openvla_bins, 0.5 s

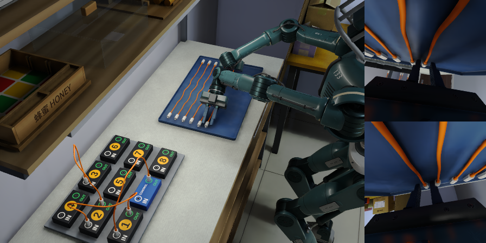R 264 -271 1914, 29 2 96, -93 -22 29, 24. L 107 2 1598, -29 95 -12, 93 24 -29, 24. Base. Camera 1882, 0 -76 -65

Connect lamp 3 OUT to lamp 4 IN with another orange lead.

128 128 128 128 128 128 0 128 128 128 128 128 127 0 128 128 128
